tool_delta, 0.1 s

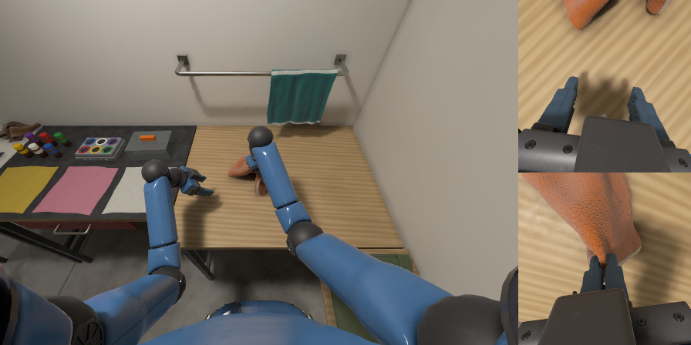R 5 646 507, 1 98 18, 89 -9 45, 8. L -212 670 458, 46 82 34, 52 6 -85, 65. Base. Head 0 52. Camera 1416, 0 79 62, 100 0 0

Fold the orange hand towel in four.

R503488499501500509497 L496506498502509489500 B500500500 E500500
